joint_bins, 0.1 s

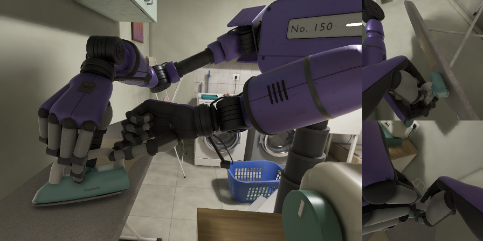R joints 59 39 -47 91 60 -67 -14, 897 -299 856, 15 -9 -98, 66 75 3, 26, tips 28 44 218, 28 115 219, 9 77 130, -17 70 116, -37 68 104. L joints 93 2 -118 91 -15 -38 40, 815 -282 875, 92 -23 -33, 24 97 -1, 5, tips 16 -59 216, 28 -102 218, 12 -79 109, -18 -75 98, -39 -73 89. Torso joints 413. Camera 1043 200 1132, -67 -68 -29, -72 69 4

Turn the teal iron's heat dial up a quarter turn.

130 128 128 122 140 127 108 33 128 128 128 128 128 128 128 128 128 128 128 128 128 128 128 128 128 128 128 128 128 128 0 128 128 128 128 128 128 128 128 128 128 128 128 128 128 128 128
